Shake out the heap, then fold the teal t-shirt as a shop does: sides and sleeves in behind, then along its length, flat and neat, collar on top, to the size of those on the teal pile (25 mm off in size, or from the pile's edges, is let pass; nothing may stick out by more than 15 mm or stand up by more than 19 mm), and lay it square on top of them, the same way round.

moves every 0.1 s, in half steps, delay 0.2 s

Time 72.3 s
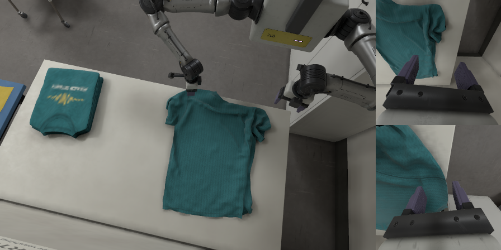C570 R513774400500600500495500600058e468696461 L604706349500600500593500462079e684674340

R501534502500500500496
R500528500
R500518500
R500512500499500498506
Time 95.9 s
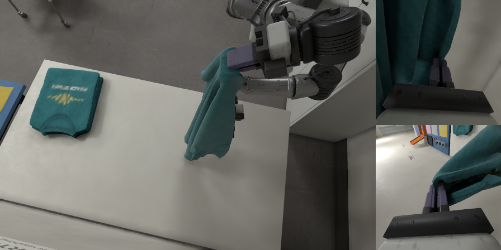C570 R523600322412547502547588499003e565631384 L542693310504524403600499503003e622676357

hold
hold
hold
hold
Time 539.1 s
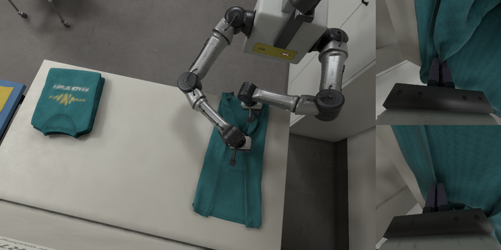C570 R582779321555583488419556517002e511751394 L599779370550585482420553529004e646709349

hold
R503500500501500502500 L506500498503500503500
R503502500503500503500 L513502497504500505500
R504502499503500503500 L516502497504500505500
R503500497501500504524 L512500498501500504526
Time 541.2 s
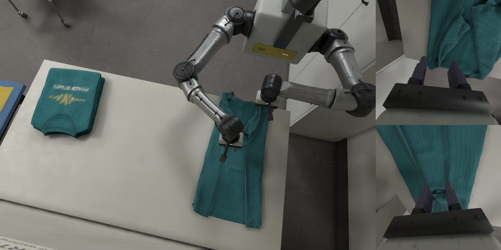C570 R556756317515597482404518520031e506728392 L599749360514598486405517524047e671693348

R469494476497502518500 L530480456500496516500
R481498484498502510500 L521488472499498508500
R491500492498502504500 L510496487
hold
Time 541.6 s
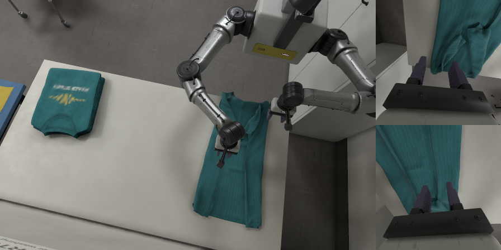C570 R547753310498598480402502521035e509722389 L607743348499599487402502522050e689694348

L500500500
hold
hold
hold
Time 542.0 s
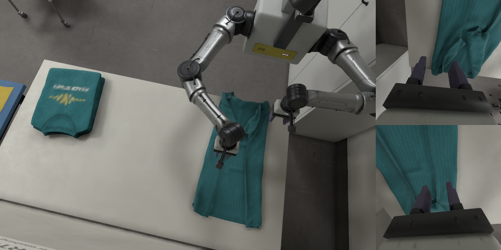C570 R546753309496598480402501522035e510722389 L608742347498599487402500521050e691695348

R501502502
hold
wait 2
B503500500
L500500500501500502500 B513500500
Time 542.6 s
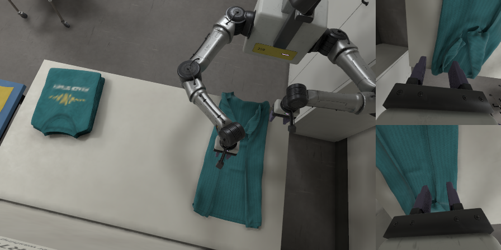C570 R546753309496598480402501522035e509722389 L608742347498599487402501521050e691695348

B528501500
B542502500
B553502500
B560502500
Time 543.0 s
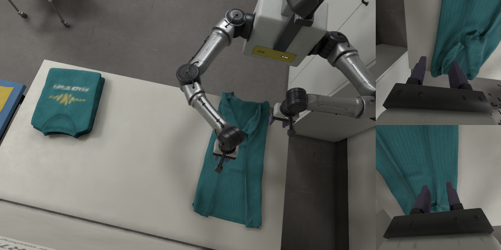C570 R545754303496598480402501522035e508722384 L607742340497599487402500521050e690695343

B561502500
B559501500
B552501500
B543502499
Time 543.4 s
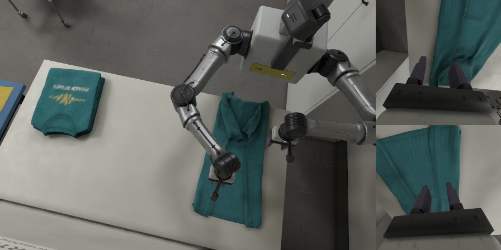C570 R539753277496598480402501522035e503722360 L601742314497599487402500521050e685695319

B530502499
B514500500
hold
hold
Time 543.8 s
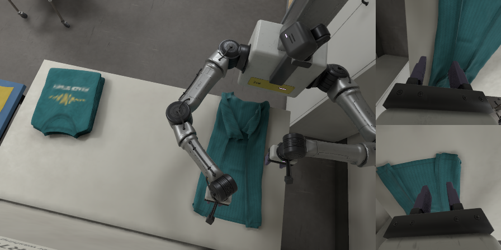C570 R535753259496598479402501522035e499722342 L597742297497599487402500522050e681695300

hold
hold
hold
hold
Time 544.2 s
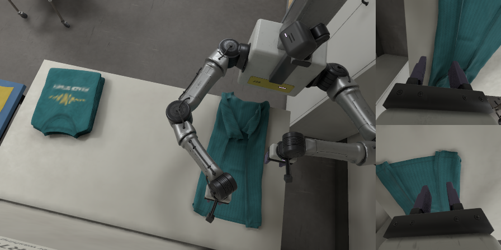C570 R536754262496598480402501522035e499722341 L598742299497599487402500522050e680695300

hold
hold
hold
hold
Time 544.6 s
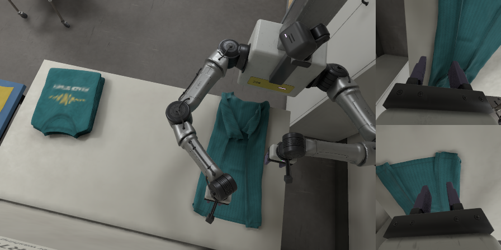C570 R535753261496598480402501522035e499722341 L597742299497599487402500522050e680695300

R500508497501500502500
R500520494505500503500
R502538490508500506500
R504550486511500507500
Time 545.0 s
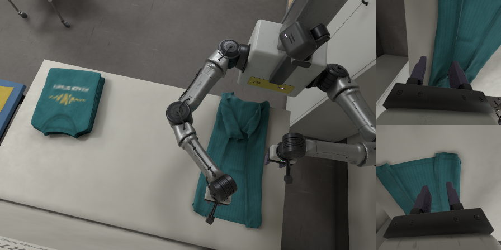C570 R535754260495598481402500522035e499722341 L597742298497599487402500522050e680695300

R502556487511500507500
R501554489509500508503
R499554493511500509500
R500556497512500508500
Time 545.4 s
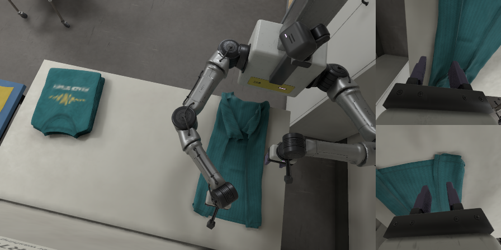C570 R536765258491599488403494522035e504726337 L597742298497599487402500522050e680695300

R502552499
R500548500501500502503
R498538501500500500496
R500530500
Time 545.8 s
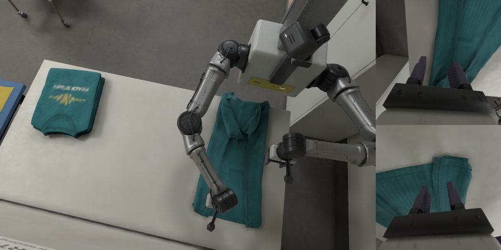C570 R536775257487599494403488521038e510731335 L598742298497599487402500522050e680695300

R500520500
R502512499498500501505
hold
R500502500
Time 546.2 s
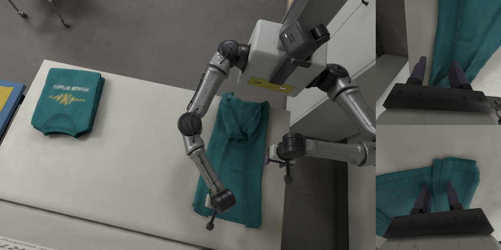C570 R536782257487599494403488521035e510734335 L597742298497599487402500522050e680695300

hold
R500500500500500500494
hold
hold
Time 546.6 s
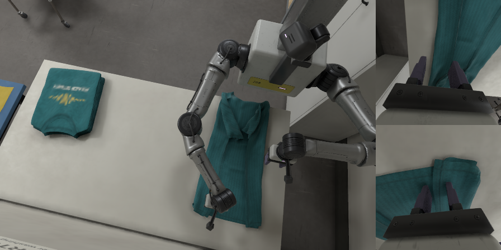C570 R536783257486599494403488521030e510735335 L597742298497599487402500522050e680695300

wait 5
R497500500500500500493
hold
hold
hold
hold
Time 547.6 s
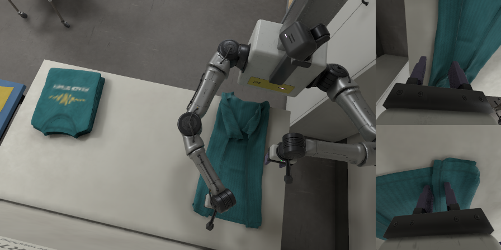C570 R536783257486599494403488521028e510735335 L597742298497599487402500522050e680695300

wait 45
R500500500500500500493
hold
hold
R500502500500500500504
hold
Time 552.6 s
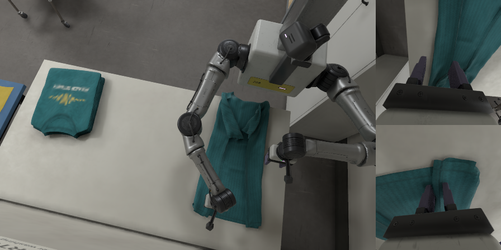C570 R536783257486599494403488521021e510735335 L597742298497599487402500522050e680695300

hold
R500500500500500500495
hold
R498500501500500500494
hold
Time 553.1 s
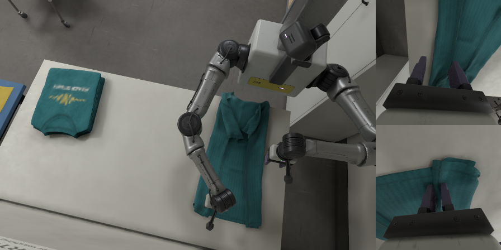C570 R536783257486599494403488521015e510735335 L597742298497599487402500522050e680695300

hold
R500500500500500500497
hold
R500502500502500499505
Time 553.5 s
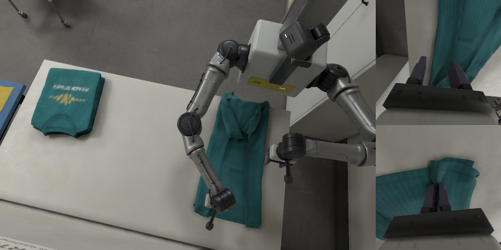C570 R535783257486599494403487521008e510735335 L597742298497599487402500522050e680695300

R500502500502500499495
R500502500500500500500
hold
hold
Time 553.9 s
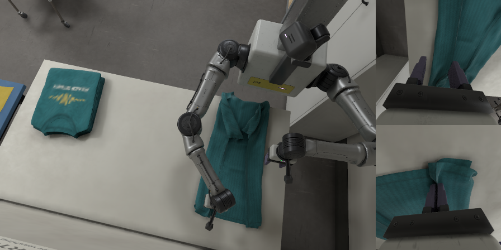C570 R535783257486599494403488521003e510735335 L597742298497599487402500522050e680695300

hold
hold
hold
hold
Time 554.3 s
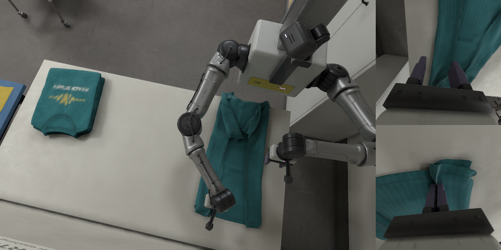C570 R535783257486599494403488521003e510735335 L597742298497599487402500522050e680695300

hold
R503498500500500503500
R504496499501500504500
R509490498501500507500
R509486498503500510500
R512484498503500513500
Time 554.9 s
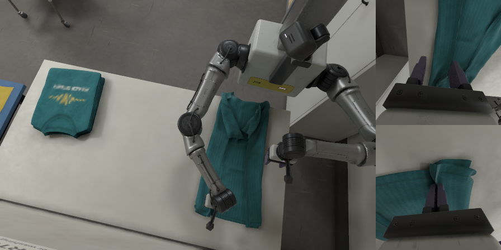C570 R536782257485599494403486521003e511734335 L597742298497599487402500522050e680695300

R510484497502500512500
R509486498502500512500
R507488499502500509500
R507492499501500507500
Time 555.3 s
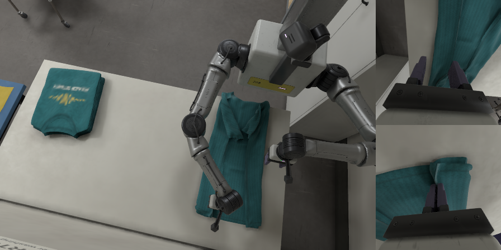C570 R538779257477597496405478521003e514732333 L597742298497599487402500522050e680695300

R504494499501500504500
hold
hold
hold
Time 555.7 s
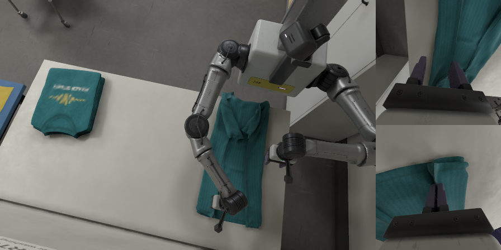C570 R539777256472596497406473521003e517731331 L597742298497599487402500522050e680695300

hold
R503500497500500503500
R506500498501500504500
R513500497502500506500
R517500496501500507500
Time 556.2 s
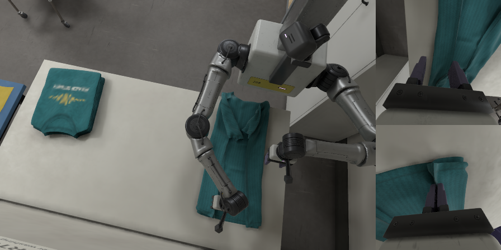C570 R539777256471596497406472521003e517730331 L597742299497599487402500522050e680695300

R517500496501500507500
R516500494501500507500
R516504494501500507500e525494492
R516508494502500506500e525496495
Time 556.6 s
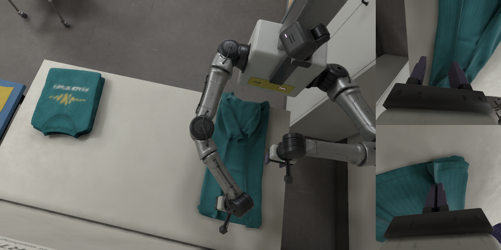C570 R542777256467594498408468520003e522730330 L597742298497599487402500522050e680695300

R515512495501500504500
R513514497501500504500
R509512498
R504508499
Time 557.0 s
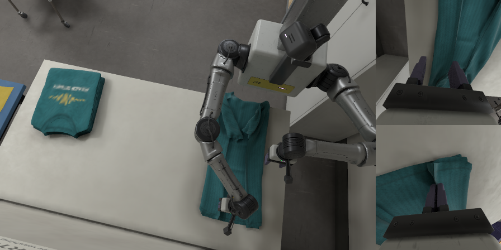C570 R546779254462593499409463520003e527730328 L597742298497599487402500522050e680695300

R502504499
hold
hold
R500498500500500500521
R500494500500500500524
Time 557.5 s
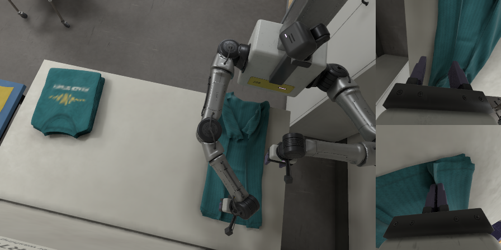C570 R547781254462592499409462520003e529731327 L597742298497599487402500522050e680695300

R507478499
R517462499500500500528
R521452503497506497500
R516452513496514493517
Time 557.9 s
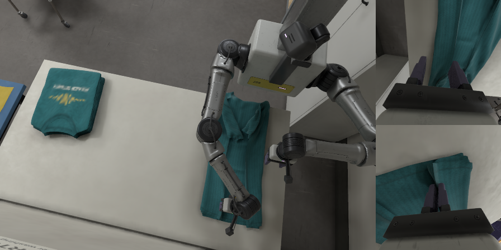C570 R548778254462592499409462520011e529730327 L597742299497599487402500522050e680695300

R505464525494522490500
R496474535491528487500
R488480547491532484500
R486484557491532484503e424504531
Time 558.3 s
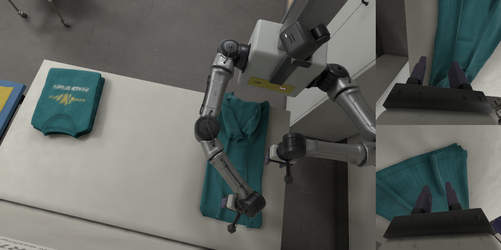C570 R551769257467594500411469532032e526726328 L597742298497599487402500522050e680695300

R484488564491532484500e421504536
R482488568491532484500e419502543
R480490572491532484500e421504546
R480492575491530484503e424512552
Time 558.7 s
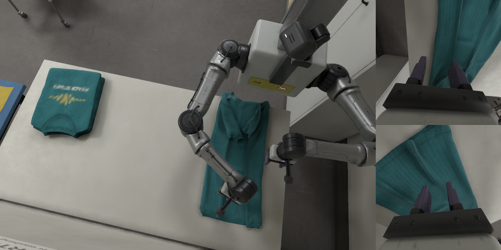C570 R548766268477597499417481551035e511727334 L597742298497599487402500522050e680695300

R484496577491530484500e429512553
R486498575491532484500e435514553
R487500574493532482500
R490498572493532482500
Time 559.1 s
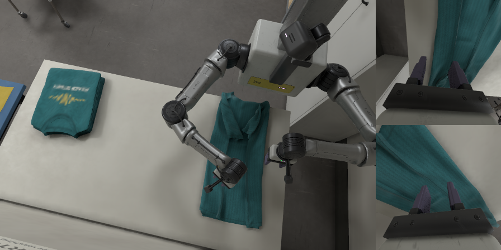C570 R544764286489599495431496572038e494728345 L597742298497599487402500522050e680695300

R493500566495534488500
R496502564500534494505
R499504564505534496500
R499504564505536496500
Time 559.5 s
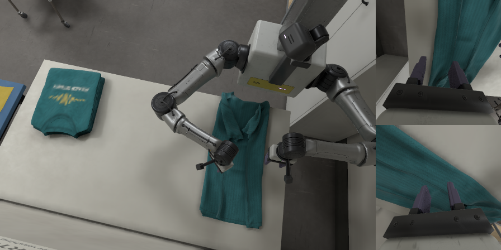C570 R542763300497600492451506587038e483732356 L597742299497599487402500522050e680695300

R498506565503536497500
R499508567504536499505
R502510567506536498497
R503512566505536496500
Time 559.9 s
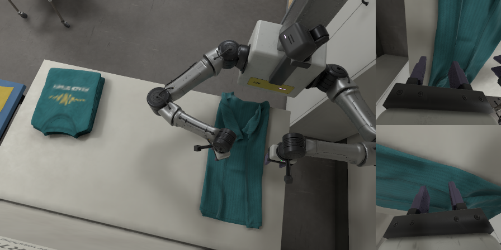C570 R542764314498600494475505597043e478733362 L597742298497599487402500522050e680695300

R505514564503536497500
R505514564503534497500
R504514560506532498500
R504514551506528498500
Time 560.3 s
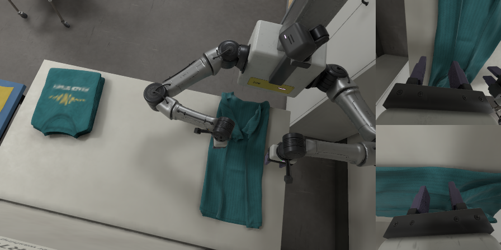C570 R542766327498600497499503600043e474735369 L597742298497599487402500522050e680695300

R504510536502520499500
R504506520502512499500
R502504509
hold
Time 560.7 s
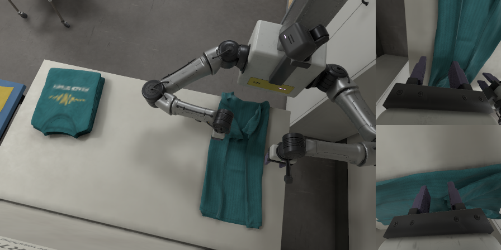C570 R543769338500600500520501598040e471737373 L597742299497599487402500522050e680695300

hold
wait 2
L498500504501500502500
L493502511507502505500e499498498
L487504519512504508500e499498498
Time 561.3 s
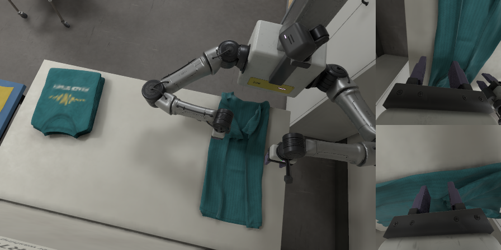C570 R543770339500600500521500598040e471737374 L597742298497599487402500522050e680695300

L484504527516506510500e500496500
L477506535522506513500e500500500
L471502543526506518500e500500500
L469498550528506521500e500500500
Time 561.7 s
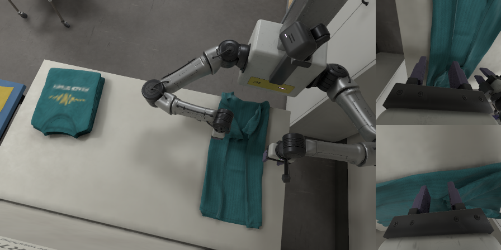C570 R543770339500600500521500598040e471737374 L595743302492600495403493524050e680695300

L464492557534504524500e500500500
L460486558536502527500e500500500
L454478560540500532500e500500500
L451468560543498535500e503500500
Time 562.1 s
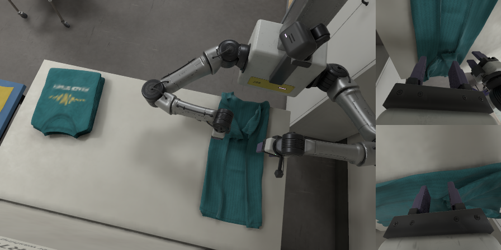C570 R543769339500600500521500598040e471737374 L588742313478596516406474524050e680695300

L449460557544492536500e500502500
L447452548545486538500e503502500
L443444538547480539500e503500500
L443438525548474538500e500500500
